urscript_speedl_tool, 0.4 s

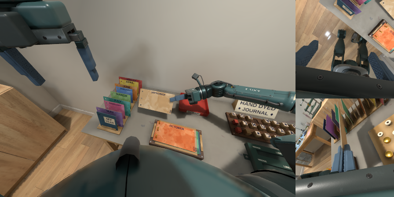R 128 376 351, -92 38 4, 26 53 81, 1. L -184 128 189, 0 100 0, 99 0 14, 110. Base. Head -8 47. Camera 528, 0 73 69, 100 0 0

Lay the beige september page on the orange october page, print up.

speedl(in_tool([-0.071, -0.064, -0.066, 0.27, -0.02, 0.65]), a=5) # right
rq_move(255) # right
speedl(in_tool([0.000, 0.000, 0.000, 0.00, 0.00, 0.00]), a=5) # left
rq_move(0) # left
set_base([0.000, 0.000, 0.000])
set_head([0.00, 0.00])
